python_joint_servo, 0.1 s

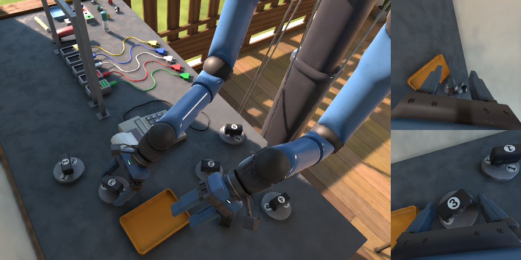R joints -19 14 78 -25 -53 -143, 659 -100 895, 71 -12 -70, -17 -99 0, 94. L joints -2 1 118 16 -67 -123, 590 141 1048, 76 -28 -58, 43 -45 78, 60. Torso joints 751. Base. Camera 782 315 1678, -46 -43 -78, -76 64 9
right.servo_j([-0.326, 0.249, 1.365, -0.443, -0.926, -2.504])
right.gripper.move(0.094)
left.servo_j([-0.037, 0.022, 2.065, 0.277, -1.172, -2.148])
left.gripper.move(0.060)
torso.move(0.751)
base.move(0.000, 0.000, 0.000)

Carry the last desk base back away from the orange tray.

right.servo_j([-0.323, 0.258, 1.342, -0.445, -0.911, -2.501])
